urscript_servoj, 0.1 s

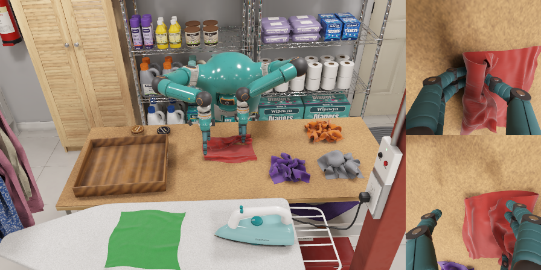R joints 132 56 -84 82 100 -89 -125, 609 -128 72, 14 -1 -99, -99 1 -14, 118, tips 0 -68 146, 12 67 147, -12 67 147. L joints 148 53 -106 107 -72 69 77, 501 55 29, 14 0 -99, 99 0 14, 25, tips 0 25 144, 12 -18 146, -12 -16 147. Torso joints 333. Base. Camera 1967 -32 1102, -81 -6 -58, -4 100 -5
servoj([2.3033, 0.9824, -1.4704, 1.4375, 1.7472, -1.5450, -2.1784]) # right
rq_move(17) # right
set_thumb([0.000, -0.068, 0.146]) # right
set_index([0.012, 0.067, 0.147]) # right
set_middle([-0.012, 0.067, 0.147]) # right
servoj([2.5825, 0.9288, -1.8486, 1.8638, -1.2611, 1.2029, 1.3498]) # left
rq_move(204) # left
set_thumb([0.000, 0.025, 0.144]) # left
set_index([0.012, -0.018, 0.146]) # left
set_middle([-0.012, -0.016, 0.147]) # left
set_torso([0.333])
set_base([0.000, 0.000, 0.0000])

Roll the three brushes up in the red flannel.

servoj([2.3181, 0.9962, -1.4463, 1.5007, 1.7881, -1.5834, -2.1216]) # right
rq_move(48) # right
set_thumb([0.000, -0.059, 0.145]) # right
set_index([0.012, 0.057, 0.146]) # right
set_middle([-0.012, 0.057, 0.146]) # right
servoj([2.5772, 0.9265, -1.8498, 1.8601, -1.2593, 1.2015, 1.3463]) # left
rq_move(234) # left
set_thumb([0.000, 0.014, 0.141]) # left
set_index([0.012, -0.007, 0.143]) # left
set_middle([-0.012, -0.007, 0.143]) # left
set_base([0.000, 0.000, 0.0001])
